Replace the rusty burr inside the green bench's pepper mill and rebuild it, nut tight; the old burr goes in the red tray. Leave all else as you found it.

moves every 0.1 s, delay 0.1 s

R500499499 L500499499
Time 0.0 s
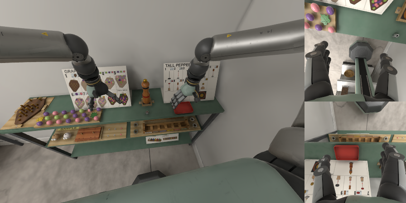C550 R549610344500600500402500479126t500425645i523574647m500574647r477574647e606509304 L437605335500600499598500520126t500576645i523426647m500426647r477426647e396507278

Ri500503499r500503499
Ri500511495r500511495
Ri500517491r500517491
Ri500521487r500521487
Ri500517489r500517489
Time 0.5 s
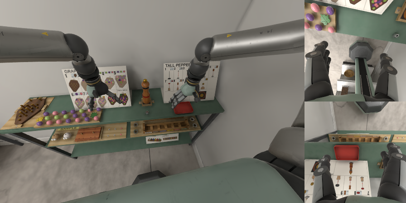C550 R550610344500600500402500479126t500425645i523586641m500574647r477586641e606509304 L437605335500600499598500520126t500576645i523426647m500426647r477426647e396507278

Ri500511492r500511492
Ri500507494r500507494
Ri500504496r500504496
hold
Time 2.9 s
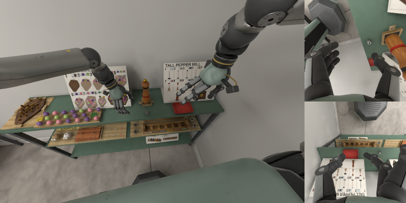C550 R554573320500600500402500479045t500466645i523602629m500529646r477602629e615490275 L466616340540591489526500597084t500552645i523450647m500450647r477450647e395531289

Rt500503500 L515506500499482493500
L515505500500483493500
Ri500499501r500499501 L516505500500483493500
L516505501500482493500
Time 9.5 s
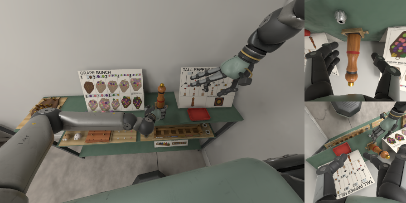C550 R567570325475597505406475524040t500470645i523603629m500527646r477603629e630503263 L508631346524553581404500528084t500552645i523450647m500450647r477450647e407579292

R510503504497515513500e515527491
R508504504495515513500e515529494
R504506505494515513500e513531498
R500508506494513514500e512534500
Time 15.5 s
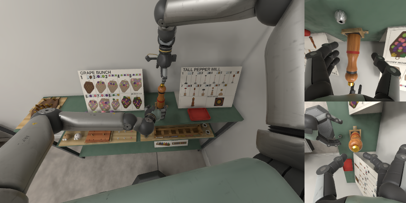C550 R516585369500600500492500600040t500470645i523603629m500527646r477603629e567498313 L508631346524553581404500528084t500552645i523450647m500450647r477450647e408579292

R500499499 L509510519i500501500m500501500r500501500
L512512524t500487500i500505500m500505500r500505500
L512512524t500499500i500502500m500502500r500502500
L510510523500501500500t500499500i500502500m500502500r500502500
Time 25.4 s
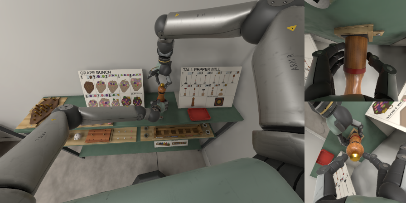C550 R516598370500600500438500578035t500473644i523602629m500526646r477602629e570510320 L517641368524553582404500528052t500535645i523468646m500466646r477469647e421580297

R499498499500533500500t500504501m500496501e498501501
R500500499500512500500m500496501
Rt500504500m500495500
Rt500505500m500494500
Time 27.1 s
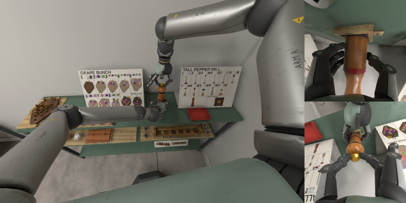C550 R517598370500600500400500500019t500480645i523586642m500517646r477587640e568505318 L517641368524553582404500528052t500535645i523468646m500466646r477469647e421580297

R499499500500444500500i500503498r500493504
R499499500500444500500e498502501
R498499499500443500500r500496502
R498499500499444500500e497502501
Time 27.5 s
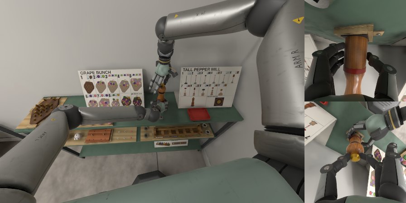C550 R517598370500600500433500426019t500480645i523585642m500517646r477580644e568505318 L516641368524553582404500528052t500535645i523468646m500466646r477469647e421580297

R498499500500443500500e498504503
R499499500500444500500
R499499499500445500500e497501501
R498499499500444500500
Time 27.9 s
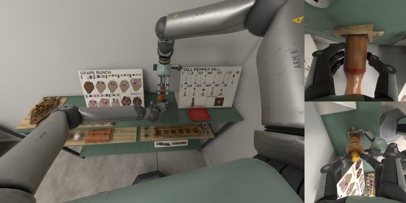C550 R517598370500600500510500401019t500480645i523586642m500517646r477579645e567505317 L516641368524553582404500528051t500535645i523468646m500466646r477469646e421580297

R498499499499444500500e497502501
R498499498499444500500e498504503
R498500498500444500500
R498500498500444500500e498502501
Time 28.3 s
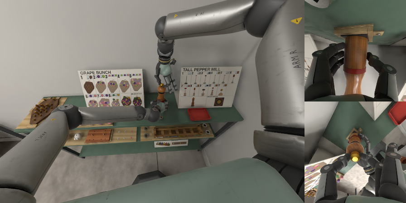C550 R517598370500600500581500441019t500480645i523586642m500517646r477579645e567505318 L516641367524553582404500528051t500535645i523468646m500466646r477469646e421580297

R498499498499444500500
R499500498499444500500e498502501
R498500498500444500500e500503502
R499499498500444501500t500509497i500502499m500487495
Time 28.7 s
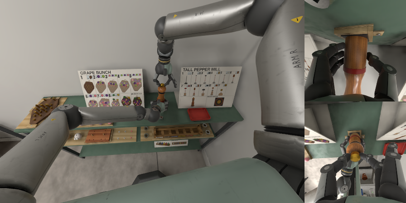C550 R517598370501600500598499520019t500481645i523586642m500517646r477579645e567504317 L517641367524553582404500528051t500535645i523468646m500466646r477469646e421580297

R499500498499444500500t500502499i500501500m500496499
R499500498499449500500t500499500m500499500
R499499498500469500500m500500499
R500499499500489500500t500499500m500500499
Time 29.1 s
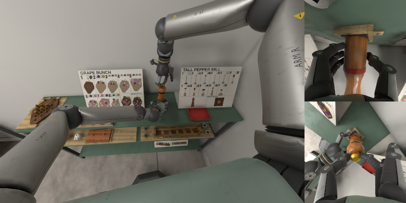C550 R517598370500600500557500582021t500480645i523585642m500519647r477579645e566502316 L517641368524553582404500529051t500535645i523468646m500466646r477469646e421580297

R500500499t500498500i500501500
R500500499500500500500t500496500i500502499m500502500r500502499
Rt500492500i500508495m500507500r500510495
Rt500492500i500512491m500511500r500514492
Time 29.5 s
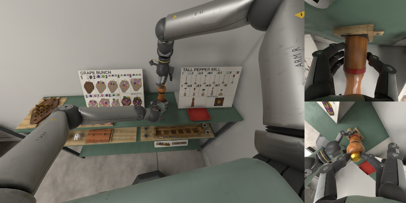C550 R517598370500600500554500584026t500477645i523586642m500521646r477579645e566501316 L517641368524553582404500529051t500535645i523468646m500466646r477469646e421580297

Rm500507500r500515491
R500500499500507500500i500506495r500512491
R499500499500528500500i500511491r500510492
R499500500500547500500r500504496
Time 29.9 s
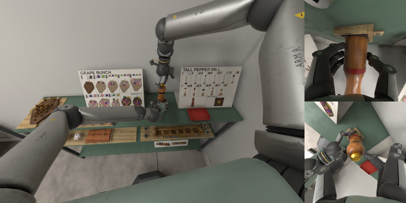C550 R517598370500600500562500579040t500471645i523592638m500529646r477596635e566502316 L517641368524553582404500529051t500535645i523468646m500466646r477469646e421580297

R500499500500554500500r500507493
R500499499500556500500i500504496
R500500499500556499500i500502498
R500500499501556499500i500502498r500506494
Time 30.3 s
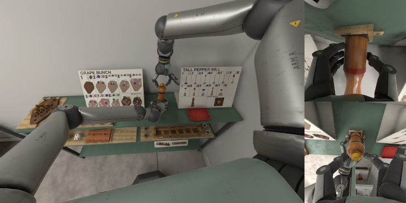C550 R516598370500600500599500510041t500470645i523601631m500529646r477598633e568507318 L517641368524553582404500528051t500535645i523468646m500466646r477469646e421580297

R500500499501556500500i500503498r500504496e500506503
R500500499500556500500i500504497e498500500 Lt500468490i500517497m500520494
R499499499500555500500i500502498e497500500
R499499499500556500500e498502501
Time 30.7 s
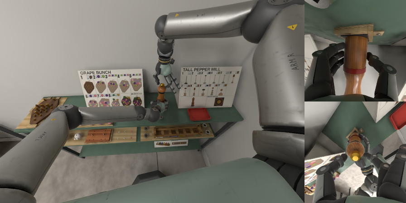C550 R517598370500600500574500432041t500470645i523603629m500529646r477598633e569509320 L517641368524553582404500528052t500535645i523468646m500466646r477469646e421580297

R500500499500555500500e498502501
R500500499500556500500i500502498r500504496e497499500
R500499499501556499500
R500499499501556499500e498502501
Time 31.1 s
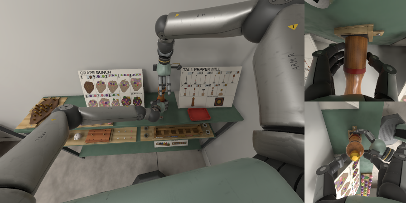C550 R516598370500600500499500400041t500470645i523601631m500529646r477598633e569509319 L517641368524553582404500528052t500535645i523468646m500466646r477469646e421580297

R500500499500556500500e498501501
R499499499500556500500r500504496e497499500
R500500499500556500500e498502501
R500500499501557500500e498501501
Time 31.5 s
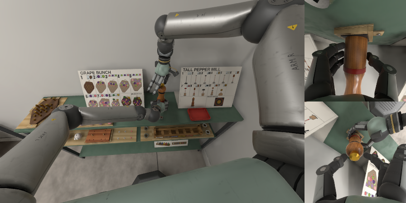C550 R516598370500600500426500433041t500470645i523601631m500529646r477598633e569509320 L517641368524553582404500528052t500535645i523468646m500466646r477469646e421580297

R500500500501556500500e499503502
R500499499500556500500r500504496e498501501
R500500499500556500500e497500500
R499499499501555500500t500502500i500502498m500498500r500505496e497500500
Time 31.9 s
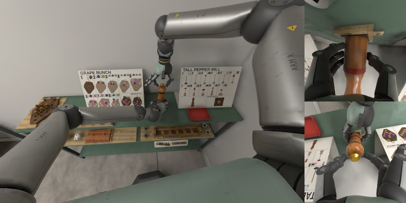C550 R517598370500600500401500510041t500470645i523601631m500529646r477598634e570510320 L517641368524553582404500528052t500535645i523468646m500466646r477469646e421580297

R499499499500556500500t500504500m500495500e498502501
R500499499500556500500e498502501
R500500499500557500500t500504500m500496500e497500500
R500500499501549500500t500504500m500496500
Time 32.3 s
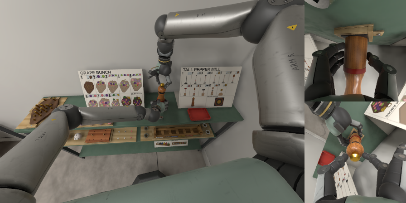C550 R517598370500600500441500581034t500473645i523600631m500525646r477601631e569509320 L517641368524553582404500528052t500535645i523468646m500466646r477469646e421580297

R500499499501528500500t500504500m500496500e498501501
R500500499t500504500m500496500
Rt500504500m500496500
Rt500504500m500496500
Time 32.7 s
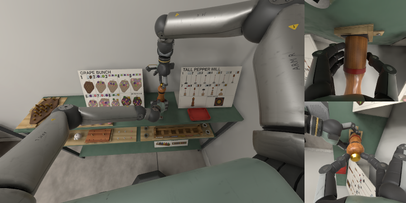C550 R516597370500600500473500596025t500478645i523600631m500520646r477602630e570509319 L517641368524553582404500528052t500535645i523468646m500466646r477469646e421580297

Rt500504500m500495500
Rt500501500m500501500
Rt500503499i500501499m500493498
Rt500508497i500499501m500486495r500497502
R500500500500490500500t500512496i500495504m500480492r500494505
R500499499499468500500i500493505r500492506
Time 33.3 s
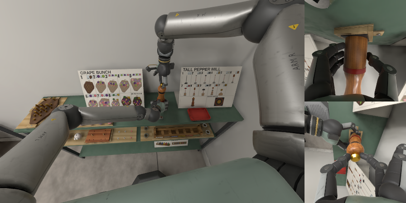C550 R516598370500600500471500596020t500480644i523599632m500518646r477599632e570509319 L517641368524553582404500528052t500535645i523468646m500466646r477469646e421580297

R500499499499451500500t500512496i500493505r500494504
R500499499500445500500i500493505r500496503e492488495
R500499499500443500500i500493504m500482493e494491496
R500499500500444500500i500493504r500501499
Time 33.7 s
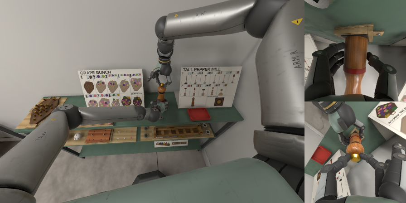C550 R517598369500600500415500553019t500481645i523591639m500517646r477588641e568506318 L517641368524553582404500528052t500535645i523468646m500466646r477469646e421580297

R499499500500445500500i500494504e498502501
R499499500500445500500i500493504
R499499500499445500500t500513495i500495503r500497502e498502501
R499499500500443500500i500498501r500495503e498503503
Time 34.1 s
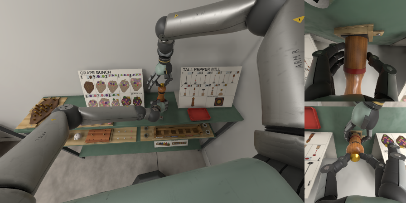C550 R517598370500600500404500473019t500481645i523583643m500517646r477589640e568504317 L516641368524553582404500528052t500535645i523468646m500466646r477469646e421580297

R499499500500444500500
R499499499500443500500i500499500r500498501e497502501
R498499499500443500500r500499501
R498500500500444500500e497502502
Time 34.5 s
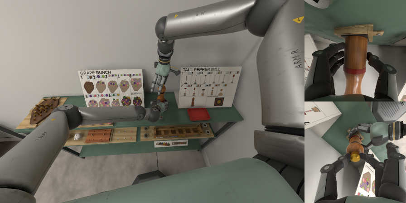C550 R517598370500600500456500410018t500481644i523581644m500517646r477584643e568504317 L516641368524553582404500528052t500535645i523468646m500466646r477470646e421579297

R498499499500445500500i500498501e498504503
R499499499499445500500i500497501r500503498
R499500499499444500500e497502501
R498500499500444500500e498502502
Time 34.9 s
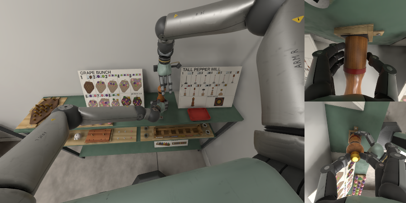C550 R517598370500600499537499407018t500481644i523578645m500517646r477585642e567504317 L516641368524553582404500528052t500535645i523468646m500466646r477470646e421580297

R498500499500444500500e498502501
R498500498500444500500e498502501
R498499498499444500500
R499500498499444500500e498502501
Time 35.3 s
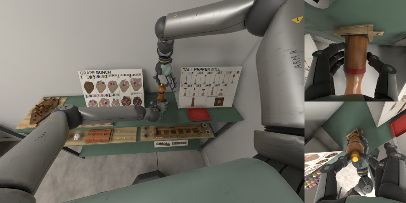C550 R517598370500600500594500465018t500481644i523577645m500517646r477585642e567505317 L516641368524553582404500528052t500535645i523468646m500466646r477470646e421580297

R498500498500444501500e500504502
R499500498500444501500e500502502
R499500498500445500500t500506498m500489496r500502499
R499500498499444500500t500501500m500499500r500501500
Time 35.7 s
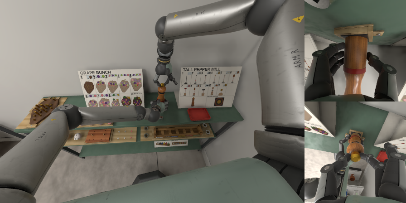C550 R516598370500600500589500545018t500481644i523577645m500518646r477585642e567504317 L516641367524553582404500528052t500535645i523468646m500466646r477469646e421580297

R499499498499453500500t500499500m500501500
R500500498500476500500t500499500
R500500499t500499500
Rt500498500m500499500r500501500
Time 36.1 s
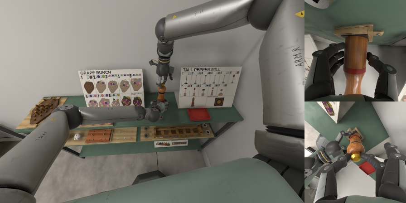C550 R517598370500600500554500584023t500480644i523577645m500521647r477585643e565501315 L517641368524553582404500529052t500535645i523468646m500466646r477469646e421580297

Rt500495500i500502499m500503500r500502499
Rt500490500i500513493m500508500r500508495
Ri500514492m500510499r500509494
R500499499500513500500t500494500i500514492m500506499r500512491
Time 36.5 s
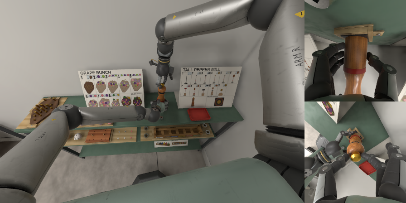C550 R516598370500600500554500584033t500474645i523584642m500525647r477589640e565501315 L517641368524553582404500529052t500535645i523468646m500466646r477469646e421580297

R500499499500535500500i500512492m500502500
R500500500500550500500i500510493r500505496
R500500500501555500500i500509493r500504497
R500500499501557500500r500504497
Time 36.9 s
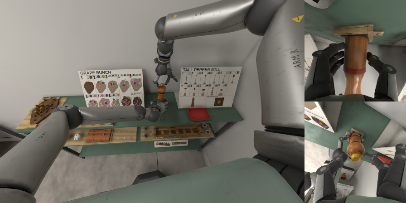C550 R516598370500600500590500544041t500470645i523598633m500529646r477597634e567504317 L517641368524553582404500529052t500535645i523468646m500466646r477469646e421580297

R500500499500556500500
R500499499500556500500r500504496
R499499499500555500500e497504502
R499500499500555500500r500504496
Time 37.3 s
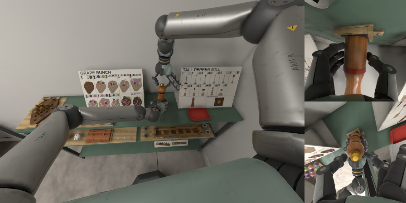C550 R517598370500600500592500462041t500470645i523602629m500529647r477599632e570510320 L517641368524553581404500529052t500535645i523468646m500466646r477469646e421580297

R499499499500555499500e496501501
R500500499500556500500e496498500
R500499499501555500500e498499500
R500500499500556500500e498502501
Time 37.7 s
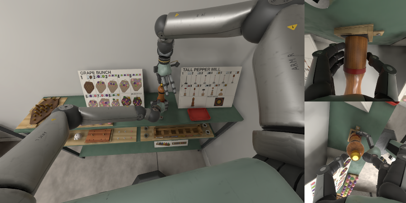C550 R516598370500600500534500406041t500470645i523602629m500529647r477599632e569509320 L517641368524553582404500529052t500535645i523468646m500466646r477469646e421580297

R500500499500555500500e497502502
R500500499500556500500e497500501
R500500499500557500500
R500499499500555500500e497502501
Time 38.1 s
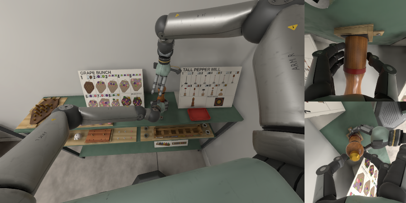C550 R516598370500600500454500411041t500470645i523602629m500529647r477599632e570509320 L517641368524553581404500529052t500535645i523468646m500466646r477469646e421580297

R500500499500556500500e496499500
R499499499501556499500e496498500
R500500499501556499500e498503502
R500499499500556500500e498501501
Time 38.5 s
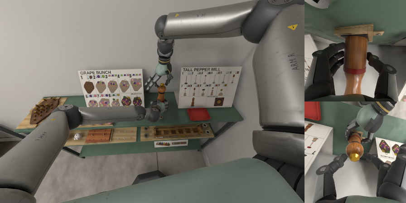C550 R516598370500600500403500475041t500470645i523602629m500529647r477599632e570509320 L517641368524553581404500529052t500535645i523468646m500466645r477469646e421580297

R500499500500557501500e498502501
R499499500501557500500t500503500m500497500r500503497e497500500
R500500499500555500500t500504500m500495500e497501501
R500499499500556500500t500504500m500495500e498501501
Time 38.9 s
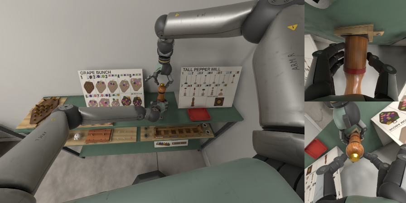C550 R516598370500600500417500556038t500471645i523602629m500527647r477599632e570509320 L517641368524553582404500529052t500535645i523468646m500466645r477469646e421580297

R500500499500555500500t500504500m500495500e498502501
R500500499501543500500t500504500m500495500
R500500499500522500500t500504500m500495500
Rt500504500m500495500
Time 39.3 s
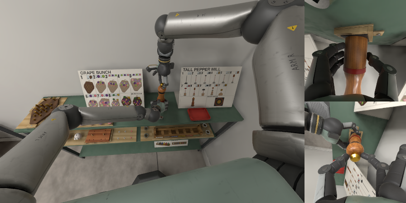C550 R517598370500600500472500596028t500476645i523602629m500521647r477599633e570510320 L517641368524553582404500529052t500535645i523468646m500466645r477469646e421580297

Rt500504500m500495500
Rt500504500m500500499
Rt500504501m500501500
Rt500502499m500494498
Rt500506497i500496504m500485495r500501499
R499499499501488500500t500510496i500494505m500478492r500498502
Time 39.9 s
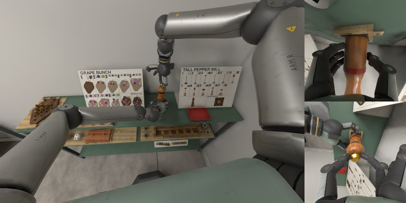C550 R517598370500600500473500596022t500480645i523602629m500520647r477599633e570510320 L517641368524553582404500528052t500535645i523468646m500466645r477469646e421580297

R499499499500465500500t500511496i500494505r500495504e494492497
R500499499500450500500i500494505r500494504
R500499499500445500500t500512496i500494505r500494504
R500499499500444500500i500493505r500495504
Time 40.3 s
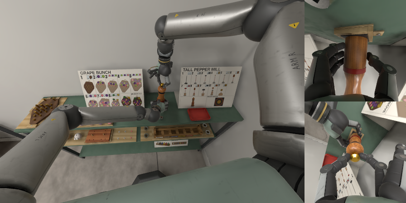C550 R516598370500600500435500576019t500480644i523596635m500517646r477594637e569507319 L517641367524553581404500529052t500535645i523468646m500466645r477469646e421580297

R500499499500445500500r500493504
R500499499500443500500e496499500
R500499499500444500500i500496502r500496502e497503502
R500499500499444500500i500496503m500482493r500496502e497504502
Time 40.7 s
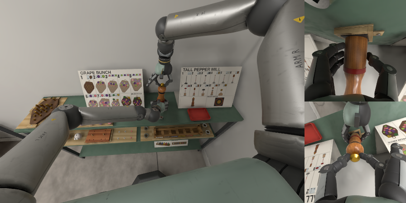C550 R517598370500600500400500502019t500480645i523589640m500517646r477586642e568505317 L517641368524553582404500529052t500535645i523468646m500466645r477469646e421580297

R499499500500444500500i500495503r500495502e496502502
R499499500500444500500e496500501
R499499499500444500500i500500499r500496502e497502502
R499499500500443500500i500500499r500497501
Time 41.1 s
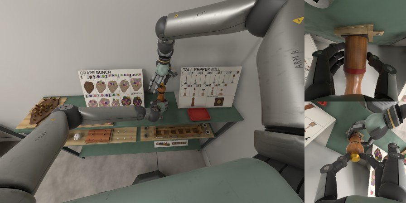C550 R517598370500600500431500428019t500480644i523584643m500517646r477580644e568505318 L516641368524553582404500528052t500535645i523468646m500466645r477469646e421580297

R499499500500443500500i500498501e497501501
R498499499500443500500i500495503e497503502
R498500499500444500500
R498500499500443500500e497502501
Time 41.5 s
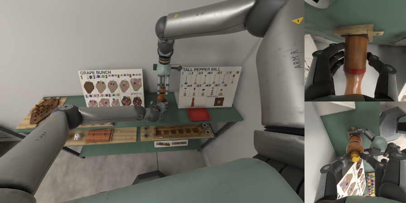C550 R517598370500600500507500400019t500480644i523583643m500517646r477577645e568505318 L516641368524553582404500528052t500535645i523468646m500466645r477469646e421580297

R498499499500443500500
R499500499499444500500e498503502
R499500499500444500500e498502502
R499500499500444500500e498501501
